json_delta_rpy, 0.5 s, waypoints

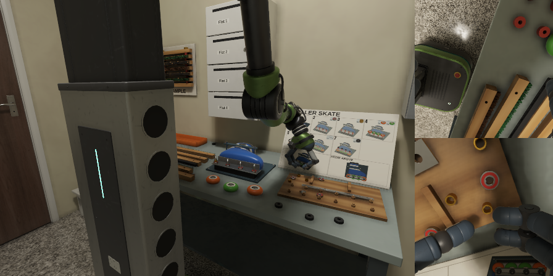R 520 -265 51, 0 0 -100, 27 96 0, 17, tips 0 -18 129, 12 16 131, -12 16 131. L 219 502 165, 0 0 -100, 97 24 0, 126, tips 0 75 145, 12 -74 147, -12 -74 147. Base. Camera -413 -450 426, 79 55 -26, 57 -82 -3

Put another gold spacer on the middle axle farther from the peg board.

{"right": {"position": {"x": 1.3, "y": 1.8, "z": -41.8}, "rotation": {"roll": -0.5, "pitch": 0.2, "yaw": 0.0}, "thumb": {"thumb_x": 0.0, "thumb_y": -0.2, "thumb_z": 0.2}, "index": {"index_x": 0.0, "index_y": 0.2, "index_z": 0.0}, "middle": {"middle_x": 0.0, "middle_y": 0.6, "middle_z": -0.1}}, "left": {"position": {"x": 0.5, "y": -0.2, "z": -0.1}, "rotation": {"roll": 0.0, "pitch": 0.1, "yaw": 0.0}}, "base": {"forward": 0.1, "left": -0.2, "turn_left": 0.0}}
